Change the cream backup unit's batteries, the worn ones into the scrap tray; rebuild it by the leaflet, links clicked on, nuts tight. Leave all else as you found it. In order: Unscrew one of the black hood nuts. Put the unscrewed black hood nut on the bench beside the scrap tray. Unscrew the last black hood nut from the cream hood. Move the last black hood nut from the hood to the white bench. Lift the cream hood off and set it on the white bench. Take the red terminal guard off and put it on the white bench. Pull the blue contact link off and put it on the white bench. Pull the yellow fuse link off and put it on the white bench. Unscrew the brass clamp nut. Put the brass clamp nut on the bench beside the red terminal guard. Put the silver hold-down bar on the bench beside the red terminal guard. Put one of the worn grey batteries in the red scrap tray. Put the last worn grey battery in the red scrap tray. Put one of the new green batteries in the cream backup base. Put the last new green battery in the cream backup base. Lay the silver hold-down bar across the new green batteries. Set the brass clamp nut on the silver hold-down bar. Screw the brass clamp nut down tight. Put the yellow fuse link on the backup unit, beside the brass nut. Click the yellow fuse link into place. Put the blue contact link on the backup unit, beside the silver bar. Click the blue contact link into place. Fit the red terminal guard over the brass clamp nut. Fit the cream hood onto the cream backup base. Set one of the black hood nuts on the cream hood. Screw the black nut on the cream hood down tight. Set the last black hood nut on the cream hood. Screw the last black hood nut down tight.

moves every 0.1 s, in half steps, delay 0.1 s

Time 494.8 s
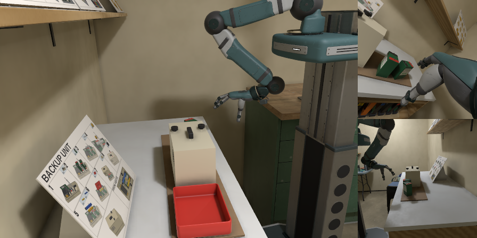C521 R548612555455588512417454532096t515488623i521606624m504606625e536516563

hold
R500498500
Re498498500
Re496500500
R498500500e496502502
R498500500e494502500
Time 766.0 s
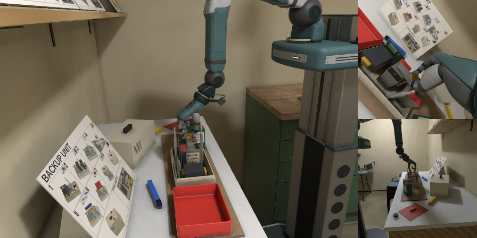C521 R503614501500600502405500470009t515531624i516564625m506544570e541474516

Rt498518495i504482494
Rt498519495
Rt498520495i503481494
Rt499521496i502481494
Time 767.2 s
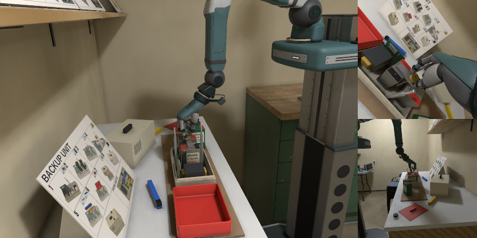C521 R503614502500600502404500470002t499535624i531560626m506544570e541474516

Rt512491500i488508500
Rt514493500i487506500
Rt499501500i501499500
Rt502499500i497500500m500500503
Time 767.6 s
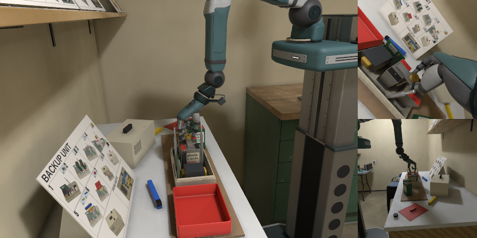C521 R503614502500600502404500470016t512526624i519569626m506544570e541474516

Rt504498500i496501500m500500504
Rt507503500i493501500
Rt503507500i496496500
Rt501506500
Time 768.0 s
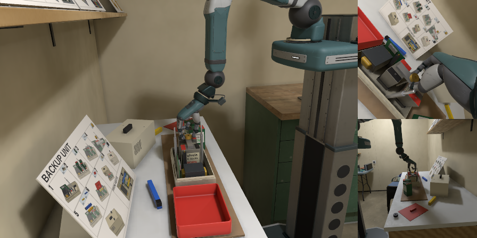C521 R503614502500600502404500470014t515527625i516569626m506544574e541474516

Rt501501500i500494500
Rt501504499i501496499
Rt501509498i501492498m500500498
Rt501512497i501490497m500500497
Rt501510497i501492497m500500497
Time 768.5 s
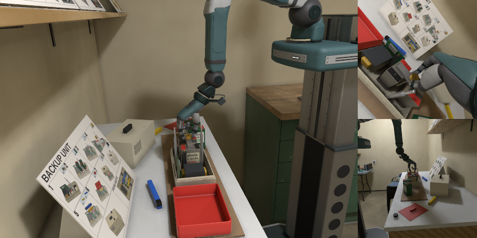C521 R503614502500600502405500470010t515530625i515566626m506544573e541474516

Rm500500497
Rm500500497
Rm500500497
hold
Rm500500497
hold
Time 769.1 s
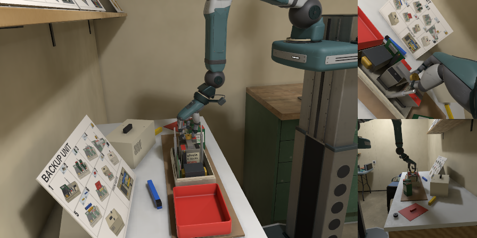C521 R503614502500600502405500470009t515531624i516566625m507544568e541474516

hold
Rm500500497
hold
hold
hold
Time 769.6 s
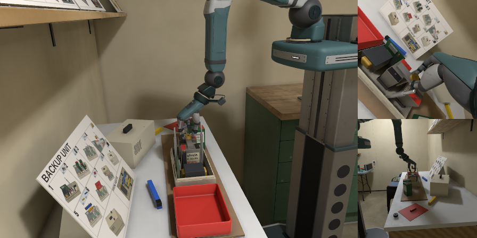C521 R503614502500600502405500470009t515531624i516566625m507544564e541474516

hold
Ri501491498m500500501
Rt500498500i500502500m500500502
Rt500495500i500505500m500500503
Rm500500503
Rt501498500i499503500
Rt502499500m500500502
